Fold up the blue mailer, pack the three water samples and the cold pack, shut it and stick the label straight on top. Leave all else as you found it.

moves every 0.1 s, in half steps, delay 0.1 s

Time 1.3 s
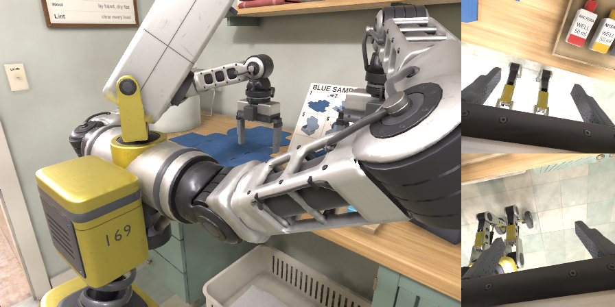C522 R558559363500600500574500433110e535524298 L517579451500600500574500433110e455542483

hold
R500496500 L500496500
R500486500e500486500 L500486500e500486500
R500474500e500472500 L500472500e500472500
R500462500e500460500 L500460500e500460500
R500450500e500454502 L500452500e500456498
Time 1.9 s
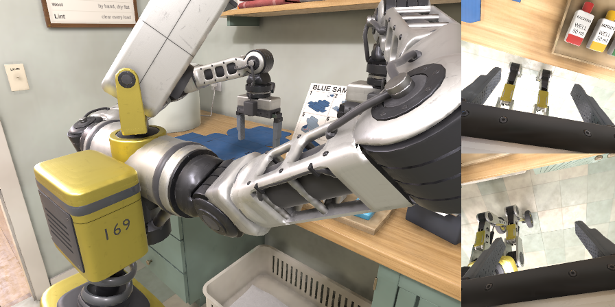C522 R558555363500600500574500433110e535521298 L517575451500600500574500433110e455539483

R500446500e498452502 L500448500e500452498
R500454500e500456500 L500454500e500456498
R500456500e500458500 L500456500e500456500
R500460500e500458500 L500460500e500458500
R500460500e500458500 L500460500e500460500
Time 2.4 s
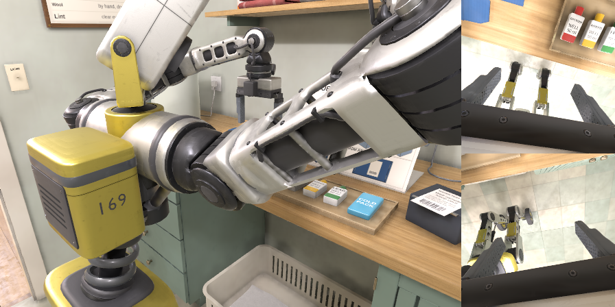C522 R558542363500600500574500433110e535509298 L517562451500600500574500433110e455527482

R500460500e500460500 L500460500e500460500
R500460500e500460500 L500460500e500460500
R500458500e500460500 L500458500e500458500
R500460500e500460500 L500460500e500460500
R500462500e500460500 L500460500e500460500
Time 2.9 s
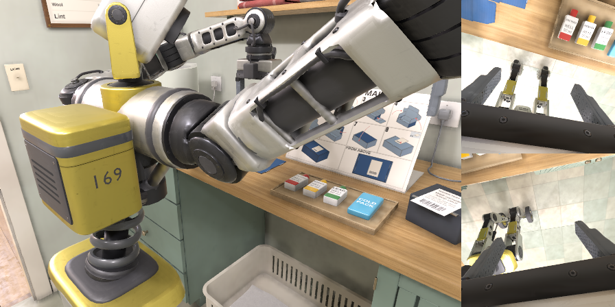C522 R558531363500600500574500433110e535498298 L517551451500600500574500433110e455516482

R500460500e500460500 L500460500e500460500
R500464500e502462498 L500464500e500462502
R500474500e504468496 L500476500e500468504
L500490500
L500498500
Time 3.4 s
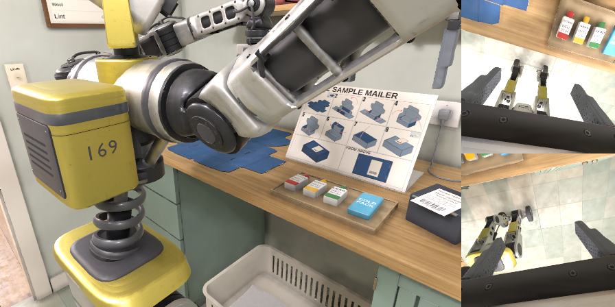C522 R558523363500600500574500433110e535488298 L517543451500600500574500433110e455506483

hold
hold
hold
hold
B497500506
B490500517
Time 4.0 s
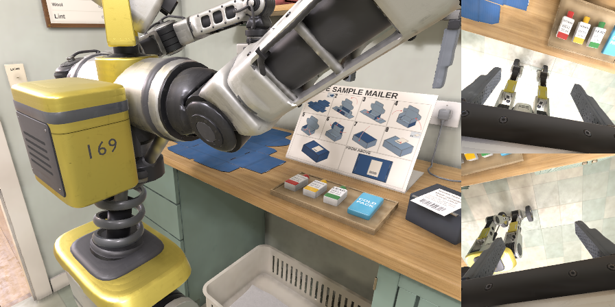C522 R558523363500600500574500433110e535488298 L517543451500600500574500433110e455506483

B482500530
B474499542
R498498500 L496498500 B468498553
B463498562
B459498570
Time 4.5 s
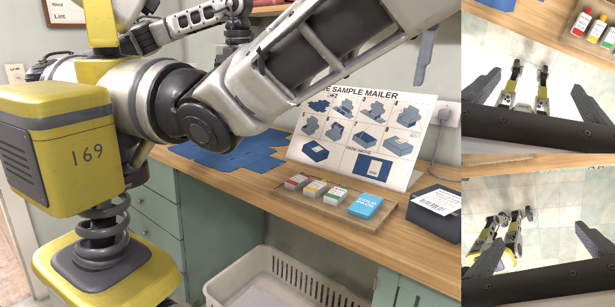C522 R552523369500600500582500443110e538488301 L501543451500600500582500443110e435506475

R498498500 B456497575
R498500500 B454496577
B454496577
B455497575
B458498571
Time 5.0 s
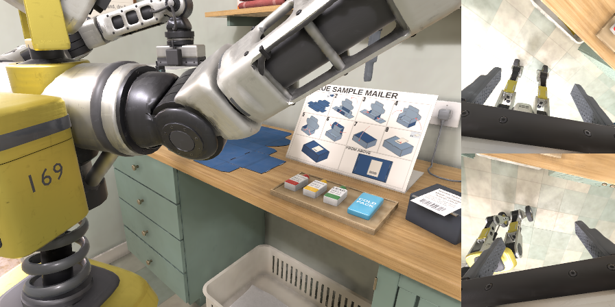C522 R537523378500600500594500467110e542487309 L466543443500600500594500467110e396506448

B462498564
B468498556
B474498545
R502500500 B481499533
B488500520
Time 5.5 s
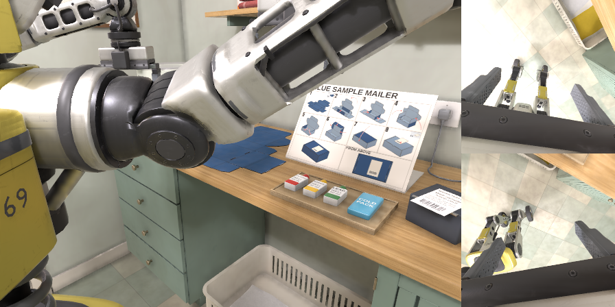C522 R524523382500600500599500489110e544487316 L439543429500600500599500489110e370506419

R502500500 L502500502 B496500509
B505500507
B515500515
B526501526
B536502537
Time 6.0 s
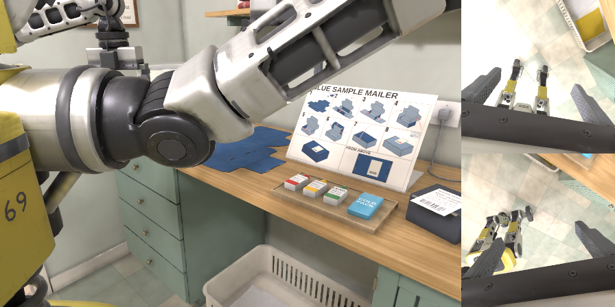C522 R521523386500600500600500495110e544488322 L434542429500600500600500494110e365506415

B544502546
R498500504 L498502502 B551502554
B558503561
B563504566
B567504570
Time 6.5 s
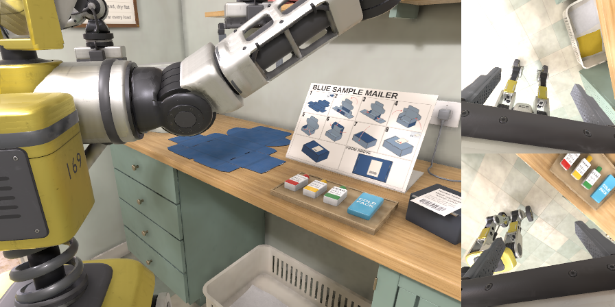C522 R508523427500600500599500512110e543488367 L415543453500600500599500512110e350506427

R498500502 B569505572
B569505573
L498500500 B568505571
B565504569
B561504564
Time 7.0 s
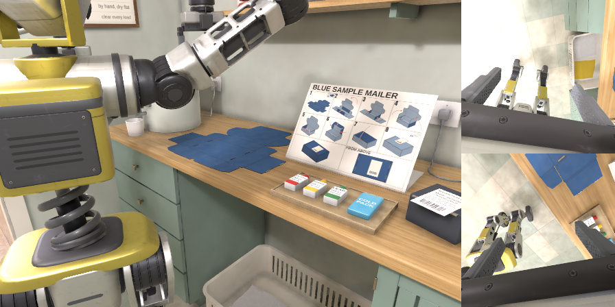C522 R477523481500600500593500538110e526487432 L380543482500600500593500538110e324506440

B556503559
B550502552
B542502544
B532501534
R504498496 B522501524
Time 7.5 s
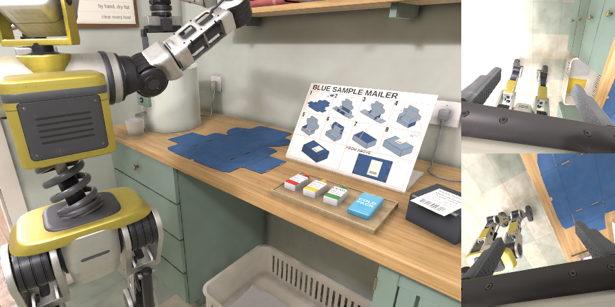C522 R442523517500600500583500556110e501487479 L347543498500600500583500556110e302506445

L504498498 B513500513
B505500503
B501500494
R502500498 B501500486
B503500479
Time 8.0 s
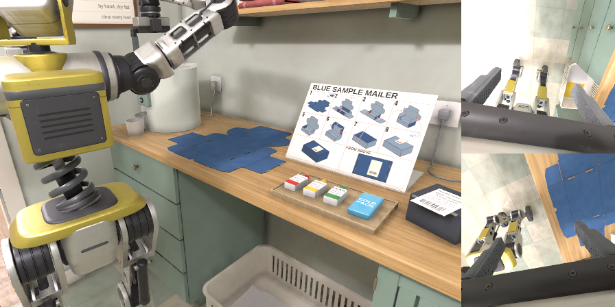C522 R435523523500600500580500559110e494488488 L341543501500600500580500559110e297506446

R500502502 L500500502 B504499472
L502500502 B506499465
R504500500 B507500458
B508500451
B508500445
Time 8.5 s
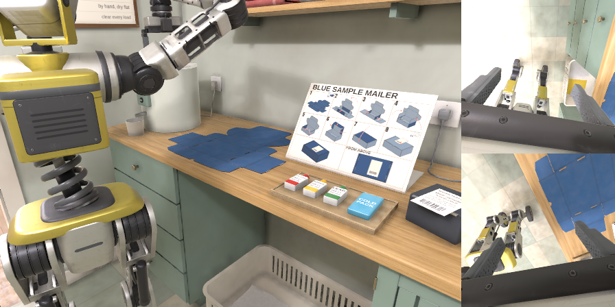C522 R445523521500600500587500550110e501488479 L349543509500600500587500550110e300506459

B509499440
B510499435
R500500498 B510499430
B511500425
L502500500 B511500422
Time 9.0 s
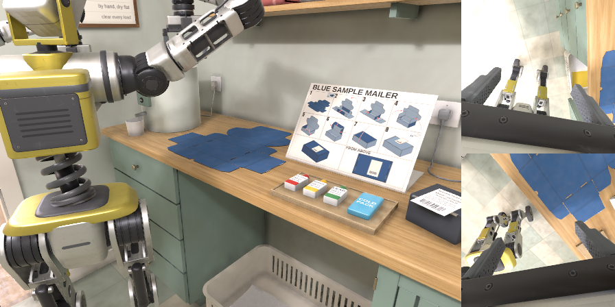C522 R465523512500600500596500529110e509488459 L369543522500600500596500529110e309506485

B512499419
B512499417
R502500500 B513499415
B513499415
B513499415
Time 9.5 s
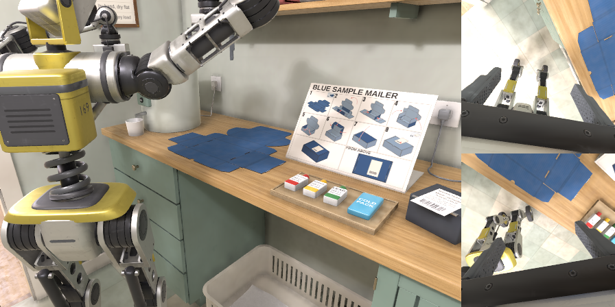C522 R487523494500600500600500499110e513488430 L398543532500600500600500499110e330506515

B512499415
B512499416
B512499417
B512499420
B512499423
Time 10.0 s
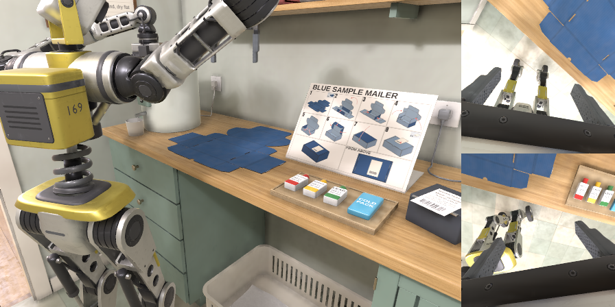C522 R502523469500600500595500468110e508488400 L430543533500600500595500468110e361506538

B511499427
B510499431
R500500500 B509500436
B509500442
B508500448
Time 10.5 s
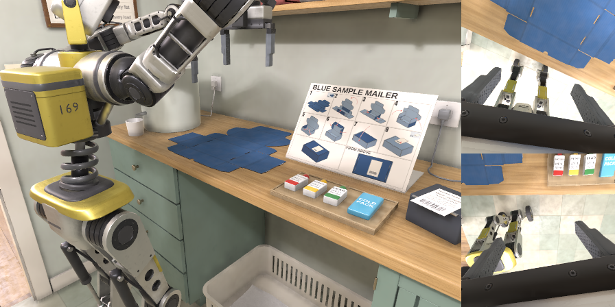C522 R509523445500600500583500444110e496488377 L457543526500600500583500444110e391506549

B507500454
R500500500 B506500460
L498500500 B505499467
R500500502 L498500502 B504499474
B502500481
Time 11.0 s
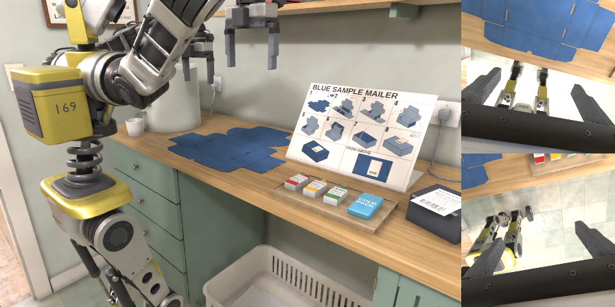C522 R510523430500600500573500432110e486488365 L472543519500600500573500431110e410506552

B501500489
R498498502
hold
hold
hold
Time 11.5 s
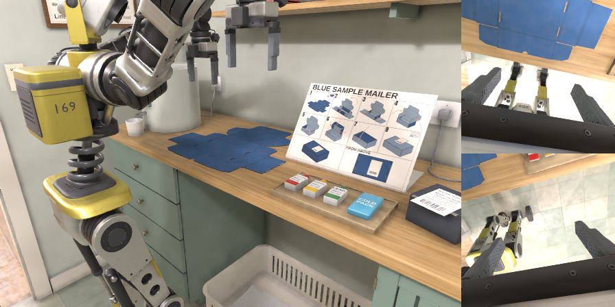C522 R510523427500600500570500429110e484488363 L475543516500600500570500429110e414506552

R513542481504514496460 L489518513500472500460e480488509
R528586462508526492460e495576450 L477536525500446502460e465488520
R532604458511530489460e475572445 L472544528500436502460
R532600458511530489480e445532457 L472544528500436502473
R532602456509532489500e434508466 L470544532500434502500
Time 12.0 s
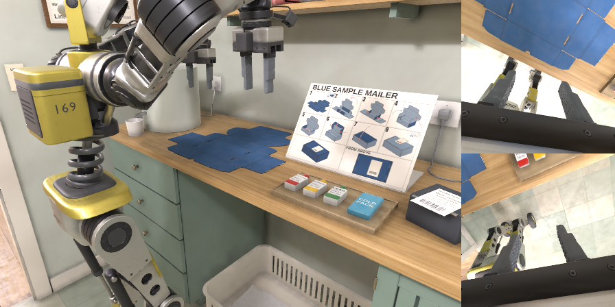C522 R515537421505600505559501419055e482499355 L471549520499600500589501454068e409505555

R533608452509534487500 L470546532500430502500
R535612450511536487500 L472548532500428502500
R537614450511536487500 L470550532500428502500
R535614450509538487500 L468548532500428502500
R535614450509538487500 L470548532500426502500
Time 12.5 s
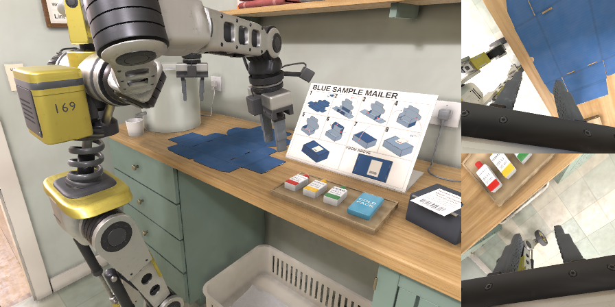C522 R524566408518598511532505405050e468501348 L463561529498600499599502516050e400509561

R524602471506548498500 L472548532500428502500
R505584510501566514500 L470548532498430502500
R483556551496578530500 L472546534498430502500
R461520586492580542500 L470548532498428502500
R446492609491580551500 L470548532500428500500
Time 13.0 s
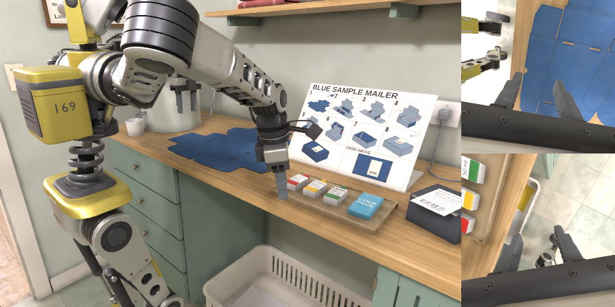C522 R527590407515599504480507402050e481505352 L455574537497600496568504573050e390515566

R441482618491580555500 L470548532500428500500
R443484621491580551500 L472548534498426500500
R447492625492582541500 L472548532498426500500
R453504627491584527500 L470550532498428500500
R461518626489586511500 L470550532498428500500
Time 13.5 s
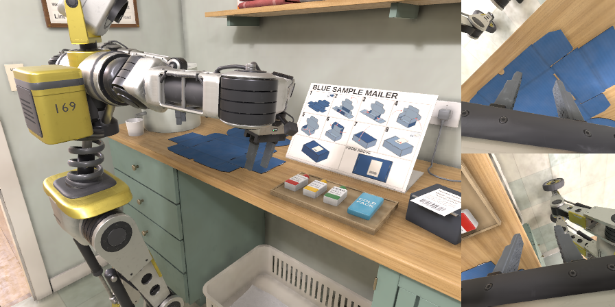C522 R513587438472596502422479441050e507530368 L447587546500600494507506600050e379521569

R467532624486586497500 L472550534498426500500
R471538622483586489500e536560598 L472554534498426500500
R473540622483586487500 L474562532498432500500
R475540622483588485500 L477574525500442500500e480526499
R475546616483586485500 L483576517500460500500e492526498
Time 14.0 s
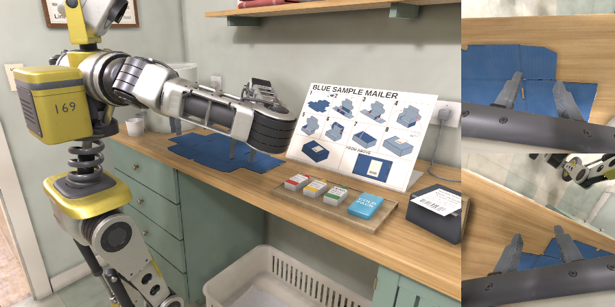C522 R504595471478597510404477516050e518549394 L440602555504600494444508583050e369528569

R476558608483580485500 L492564508500480500500e504520500
R481570585487562487500e484542603 L500544502e508516500
R489578547494534492500 L502520498
R497566516
R502540502500504500500
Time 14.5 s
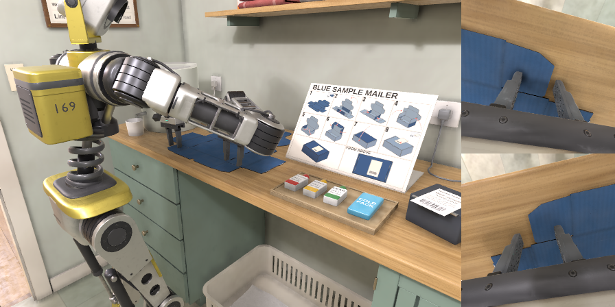C522 R499611495494600505429492570050e516561422 L438615557505600495429507570050e369532569

R502512500
hold
hold
Re504494496
Re514474497
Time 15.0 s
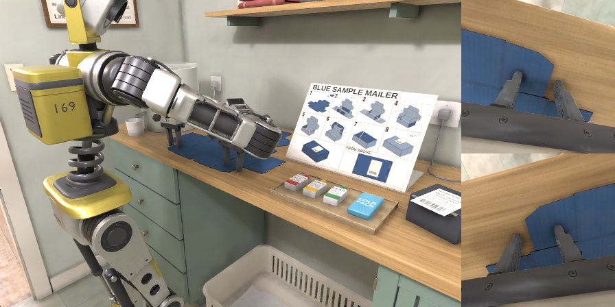C522 R499615496495600505430493571050e516562422 L438615557505600495429507570050e369533569

Re518462501
Re518458503
Re518454503
Re516454505
Re512456507
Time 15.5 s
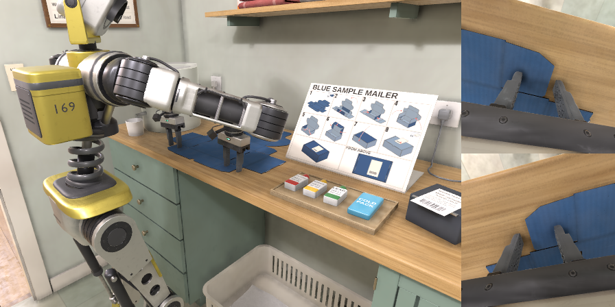C522 R499615496495600505430493571050e520553424 L438615557505600495429507570050e369533569

Re508468504
hold
hold
R500508500
R494504506 L504504496
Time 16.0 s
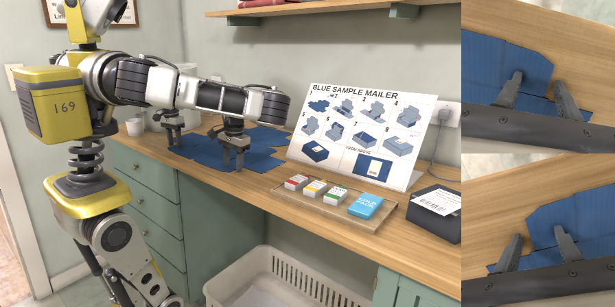C522 R499615496495600505430493571050e522546425 L438615557505600495429507570050e369533569

R489500513 L508500494
R483500517 L513500489
R487502515 L515500485
R492502508
R494500504
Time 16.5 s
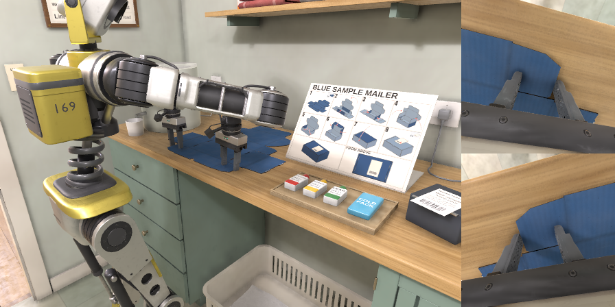C522 R496615498495600505430493571051e521546428 L439615556504600495429506570051e371533569

R494494504 L506494494
R494486504 L506484494
R494472506 L508472492
R490464507 L509466487
R482466497 L507466474
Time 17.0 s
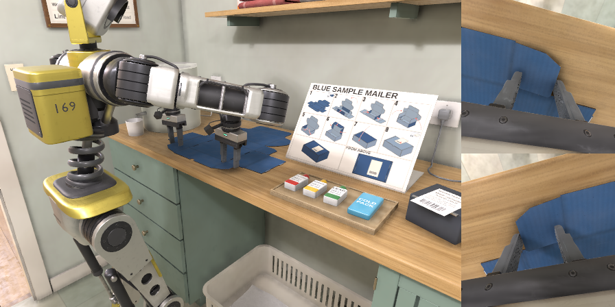C522 R496611499495600504430493571051e521545429 L440611555504600495429506570051e371532569

R473472485 L502468460496502496500
R469474480504498504500 L499472450
R467474480506500506500 L501474446494500494500
R465478482506500508500 L503478444494500494500
R463480486507500510500 L505480446492502492500
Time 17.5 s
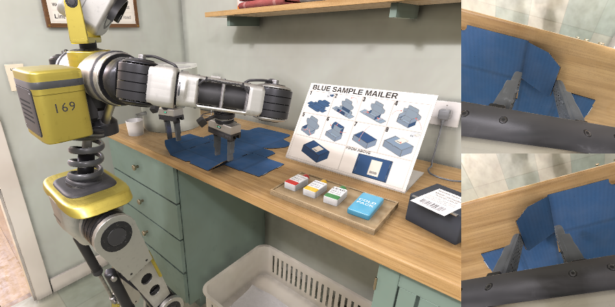C522 R490603494495600507430491571051e522542425 L439603546506600494429508570051e370529569

R462482504513500517500 L517482449483502485500
R461484524524500527500 L529482454473502476500
R456492535528498530500e501514474 L535490454468502472500e476514497
R454502537528498532500 L537504452466502472500e484522497
R452518539528498532500 L537518452466502472500e486534497
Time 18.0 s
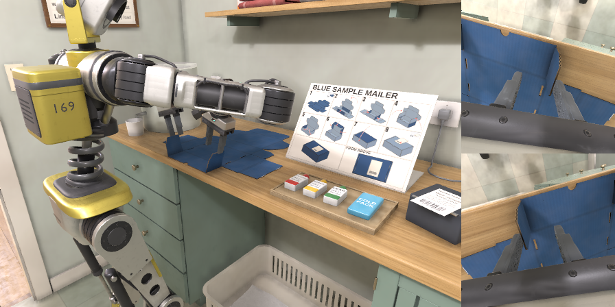C522 R482595498479595523433469567050e523542420 L445595535523595479433531568049e366528569

R456532537526500533500 L535534454468500472500e488540497
R464550528524500531500 L528550462468500474500
R472538530530500528500 L532536470472500472500
R479542519523502521500 L521540479481500477500
R487546513515502513500 L513546485487500485500
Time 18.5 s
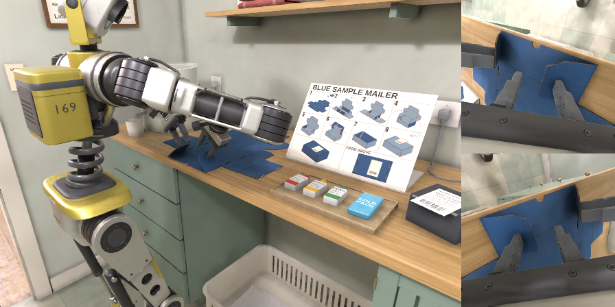C522 R472603507456578544445438555050e521552416 L454603526543579456445562556050e363538568

R494534508506500508500 L508534494
R498510502502500502500 L502508498
R502476498494500494500 L498476500504500506500
R506440494487500489500 L492440506509500512500
R517410483483500481500 L481410519517500519500
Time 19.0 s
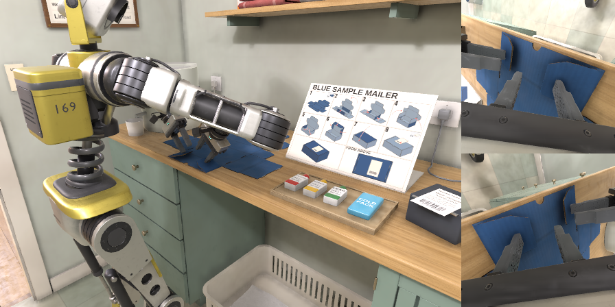C522 R472604508455577545446436555050e519555415 L455604525545577455446564555050e363541568

R534412472477500477500 L474410534523500523500
R563442488479500479500 L489442561521500521500
R587478509481500483500 L509480586517500519500e524470505
R599498522483500485500 L520500599515502517500e536482504
R600504524485500485500 L524504601515500515500e540486504
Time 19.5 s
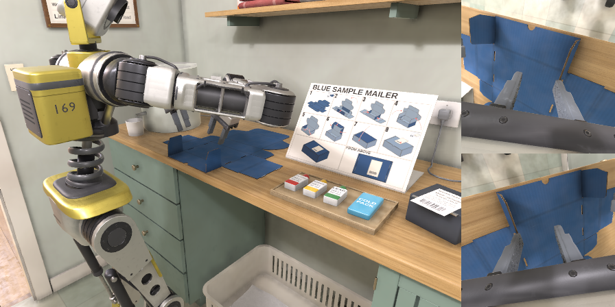C522 R486589506470590531437457564050e523543419 L453589540531590469436543564050e365529569

R598510527485500485500 L526508597515500515500
R594516531485500485500 L529516594515500515500
R592526535485500483500 L535526592517500515500
R588532537485500483500 L537532590517500515500
R588534539485500483500 L539534586517500515500
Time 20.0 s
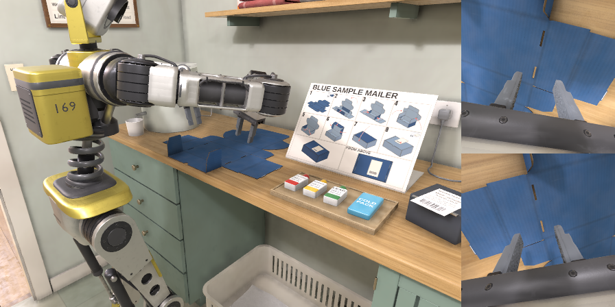C522 R512594514482597517432475569050e522540430 L461594565517597482432525569050e379528569

R584538539485500483500 L539540584517500515500
R572552534487500485500 L534554572515500513500
R556566527489500489500 L525568557513500511500
R531574516496500492500 L516576531
R510570507 L507570512
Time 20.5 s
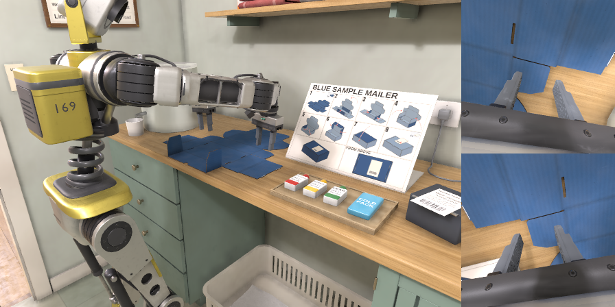C522 R530607522493600505430491571050e515541449 L470607583505600493430508571050e399534564

R500546502 L502544500
L500516500
hold
hold
R498500506 L506502498
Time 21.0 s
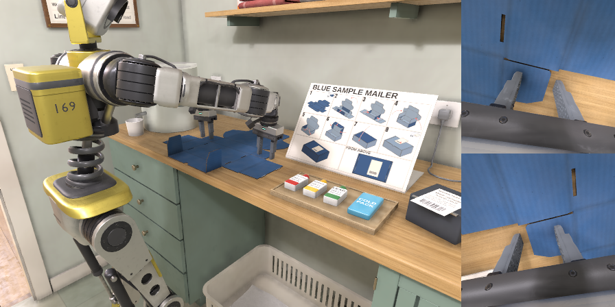C522 R530615523494600506430492571050e513546452 L470615584506600494430508571050e403539562

R495500514 L512500497
R491502519 L516502491
R489502515 L513502489
R490502509500500500500 L510502491
R494500504
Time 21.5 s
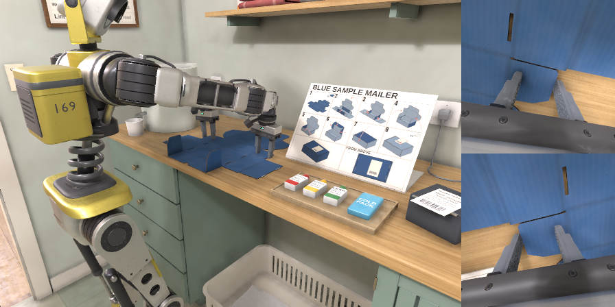C522 R529615525495600505430493571051e511546455 L472615583505600495430507571050e405539561

R494494504 L506494494
R494486506 L506486494
R492474506 L508474492
R488464509 L509464489
R485460513 L515460485
